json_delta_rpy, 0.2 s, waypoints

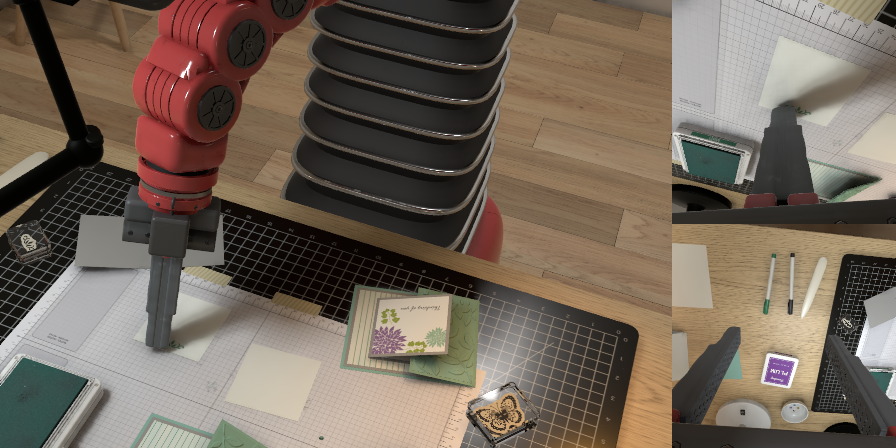R 633 -328 291, 0 0 -100, 0 100 0, 80. L 753 21 21, 38 0 -93, -39 91 -16, 0. Camera 1211 360 689, -68 -25 -69, -37 93 4

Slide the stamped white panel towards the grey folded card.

{"right": {"position": {"x": 0.2, "y": 0.0, "z": -0.2}, "rotation": {"roll": -0.1, "pitch": -0.1, "yaw": 0.0}}, "left": {"position": {"x": -25.5, "y": 17.8, "z": -3.3}, "rotation": {"roll": 0.0, "pitch": 0.2, "yaw": -0.3}}}
